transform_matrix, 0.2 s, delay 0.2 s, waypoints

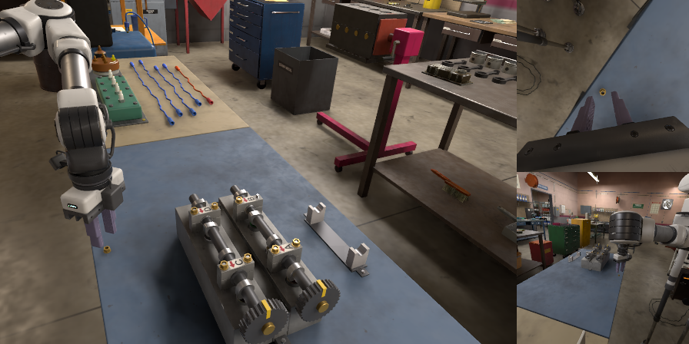R 489 -162 44, 0 1 -100, 81 58 0, 31. Base. Camera 357 -744 530, 56 64 -52, 77 -63 6
matrix: -0.583 0.812 -0.001 0.489 0.812 0.583 0.006 -0.162 0.006 0.002 -1.000 0.044; gripper: 0.031
base: 0.000 0.000 0.000

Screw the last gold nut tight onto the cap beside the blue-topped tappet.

matrix: -0.581 0.814 -0.002 0.489 0.814 0.581 0.006 -0.162 0.006 0.002 -1.000 0.024
